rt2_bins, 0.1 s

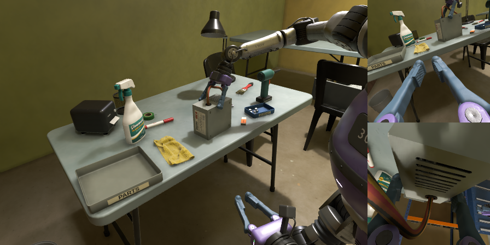R 415 -504 139, 47 33 -82, -58 81 -1, 90. L 420 -33 69, 26 -96 3, -96 -26 0, 14. Camera 582 389 548, -5 -88 -48, -99 9 -7

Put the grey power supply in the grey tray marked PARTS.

0 128 128 128 128 128 128 51 128 128 128 128 128 128 220
